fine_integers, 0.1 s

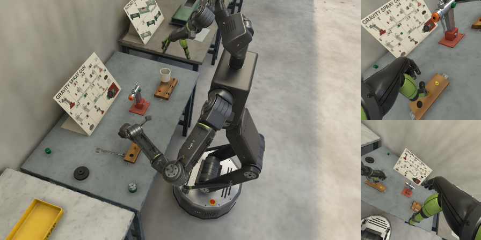R 294 36 1298, 0 0 -100, 100 0 0, 96, tips 15 -12 123, 21 106 124, 4 106 125, -13 107 122, -28 104 102. L 450 247 863, -9 -22 -97, -92 40 -1, 12, tips 17 -27 106, 18 -65 108, 6 -43 74, -10 -40 66, -21 -39 59. Base. Camera 0 1000 2042, 16 -62 -77, -95 -31 6
29385,3553,129842,-22201,-22227,22,9600,1493,-1202,12307,2112,10563,12425,394,10632,12533,-1255,10667,12163,-2815,10435,10224,45008,24733,86280,16148,-24584,1990,1161,1725,-2743,10583,1751,-6493,10759,640,-4317,7375,-991,-4007,6558,-2118,-3927,5895,0,0,0

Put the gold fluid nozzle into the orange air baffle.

29398,3548,129841,-22203,-22227,-2,9600,1492,-1200,12307,2112,10562,12425,393,10631,12533,-1256,10666,12164,-2816,10434,10224,44016,26338,85306,15967,-26131,845,1052,1727,-2874,10574,1751,-6377,10720,633,-4333,7372,-982,-4031,6588,-2120,-3919,5949,2,-3,-1
